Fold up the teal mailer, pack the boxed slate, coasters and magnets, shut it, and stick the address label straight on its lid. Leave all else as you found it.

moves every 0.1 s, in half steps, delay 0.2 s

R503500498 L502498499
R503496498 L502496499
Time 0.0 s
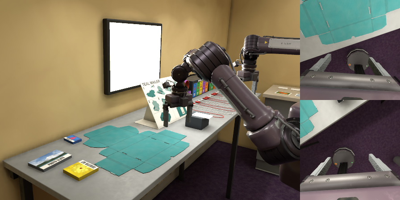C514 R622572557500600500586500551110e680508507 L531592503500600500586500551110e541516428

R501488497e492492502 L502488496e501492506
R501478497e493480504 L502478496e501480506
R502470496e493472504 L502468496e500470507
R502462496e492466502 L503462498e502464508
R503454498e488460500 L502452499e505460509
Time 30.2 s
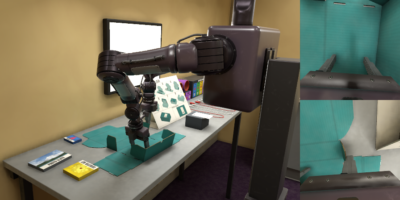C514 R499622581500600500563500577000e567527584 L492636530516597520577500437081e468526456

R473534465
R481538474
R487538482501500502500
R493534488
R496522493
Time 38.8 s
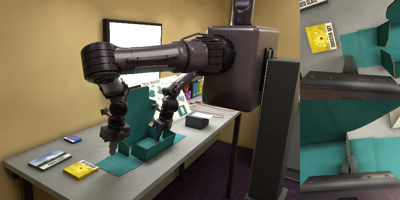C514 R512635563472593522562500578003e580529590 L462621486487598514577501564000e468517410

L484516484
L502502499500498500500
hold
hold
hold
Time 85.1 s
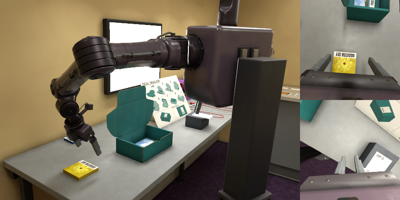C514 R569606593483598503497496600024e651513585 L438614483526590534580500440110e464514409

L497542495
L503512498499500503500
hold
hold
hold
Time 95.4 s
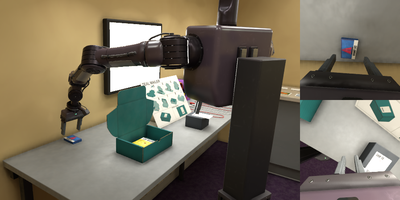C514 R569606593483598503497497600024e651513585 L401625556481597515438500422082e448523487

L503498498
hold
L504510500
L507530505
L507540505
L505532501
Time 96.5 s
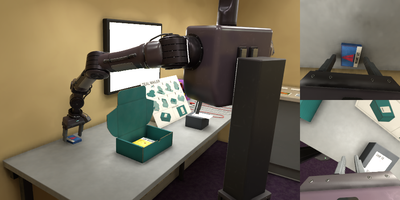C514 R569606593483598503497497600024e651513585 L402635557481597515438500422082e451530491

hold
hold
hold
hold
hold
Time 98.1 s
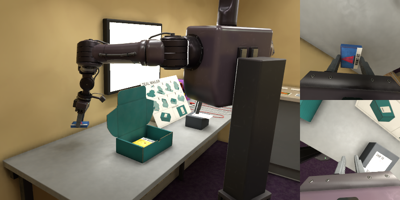C514 R569606593483598503497497600024e651513585 L417610546479598496519500402054e446517480

L519486485499470503500e504482514
L506496494e502496511
hold
hold
B497500504
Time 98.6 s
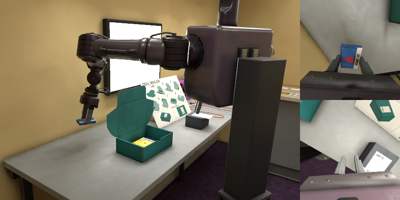C514 R569606593482598503497496600024e651513585 L424605542479597488552501415054e446513482

B490498516
B479496533
B469495548
B463494558
B459492564
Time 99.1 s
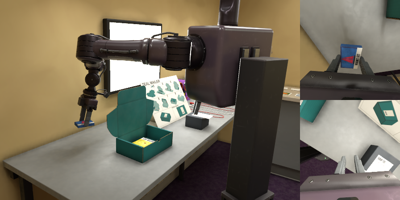C514 R566606590483598501491497600024e649513585 L423606532480597486556500417054e449513472

B459492565
B463493559
B470494549
B478495536
B488498519
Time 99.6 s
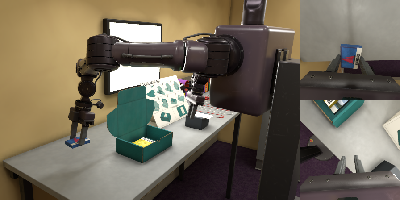C514 R556605567482598498468496595024e636513584 L430605477483597483574501433054e469513427

hold
hold
hold
hold
L506494494500500500500
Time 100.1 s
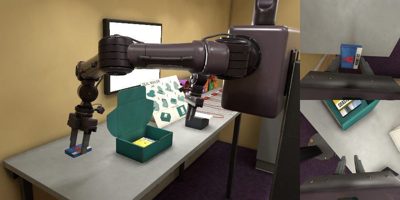C514 R553606562483598497462497592024e632513584 L434605464485597481579500438054e477513416

hold
hold
hold
hold
Re495500503 L542504524e499488519
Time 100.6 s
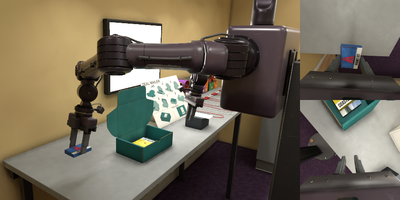C514 R554606562482598497462496592024e633513583 L435605463485597481579500438054e477513415

Re494500501 L583506549e499474535
L597506560e501470550
L594506564e504474567
L586506570e507484577
L577506578e512490585
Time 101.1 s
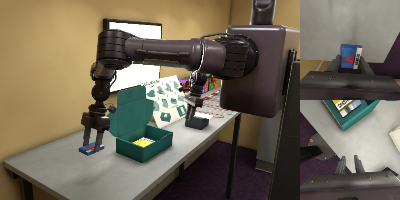C514 R553606562483598497462496592024e633514583 L448607472484597481579500438054e477508421

L570508582e520492595
L565504585e526496593
L564502588e534498596
L564502588e541506596
L562502589e547512590
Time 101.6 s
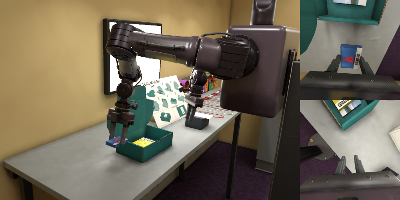C514 R553606562483598497462497592024e633514583 L469609495485597481579500438054e481505444

L562502589502498499500e557510592
L561502587e564508588
L559504586e571518584
L554514578
L545520562
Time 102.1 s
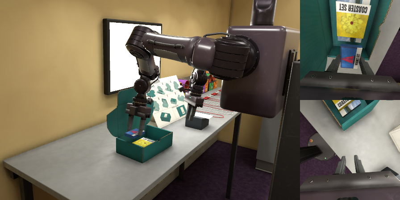C514 R553606562483598496462497592024e633513583 L488610523486597480579500439054e499507474

L526514533
L508502507
hold
hold
hold
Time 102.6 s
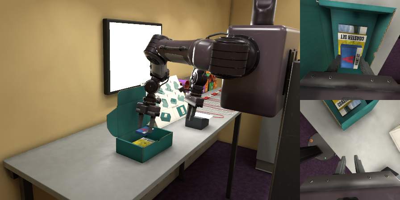C514 R554606562483598496462497592024e633513584 L496613535485597481579500439054e508512482

hold
hold
L499498494
hold
L499498494
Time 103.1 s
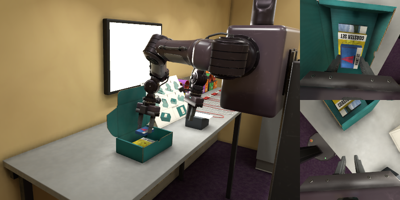C514 R553606562483598496462497592024e633513583 L496613535485597481579500439054e508512482

hold
hold
L508522502
L513544506
L509552504
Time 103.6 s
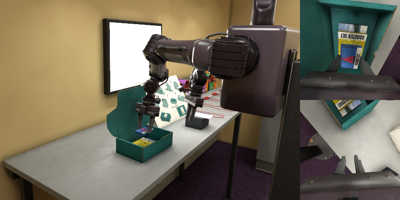C514 R553606562483598497462497592024e633513584 L495613535485597481579500439054e507512481

L503548501
L500536496
L500522493501500502513
L501510495
hold
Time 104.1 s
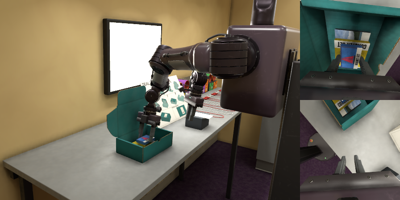C514 R553606562483598496462497592024e633513584 L497626537486597481579500439054e513522484

hold
L500490496
R501498497 L500452493
L498416485
L496412456e445426465
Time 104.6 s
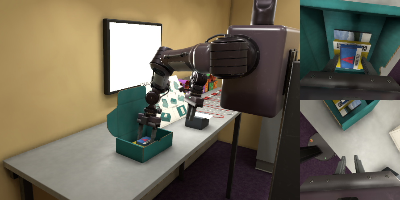C514 R553606562483598496462497592024e633513584 L497627537485597481579500439067e514523485

L494428434e440434451
L497458451
L501486481499500498500
hold
hold
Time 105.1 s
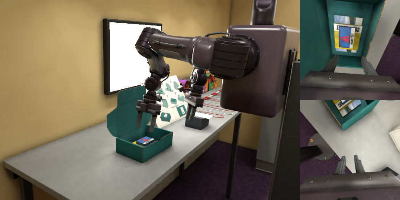C514 R553606562483598497462496592024e633513584 L496608527485597481579501439067e500506475

hold
hold
L498498492
L497498490
hold
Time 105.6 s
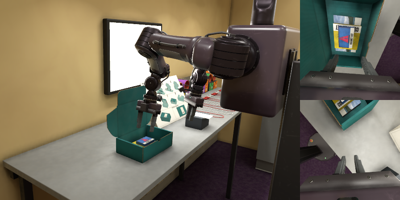C514 R554606562483598496462497592024e633513584 L496608527485597481579500439067e500506475

hold
hold
R482484505505458501503 L480482477498540492495
R464470514510416501505 L460464454496580486490
R455464514512404500500 L449456444497592483500e461436437
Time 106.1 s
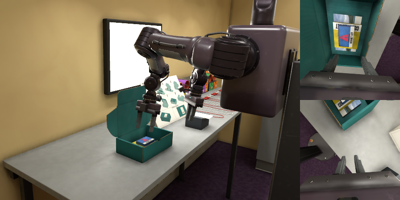C514 R553606562483598496462497592024e633513584 L496608527485597481579500439067e500506474

R456464511512404500508e445472501 L449458444497592483488
R458464515513404502500 L452458449495592482500
R462466517513404502503 L455458450495594482495e476464438
R463468519512402500500 L456456451496594484500e470482432
R459466517512402500500 L456458451496592484496e477486435
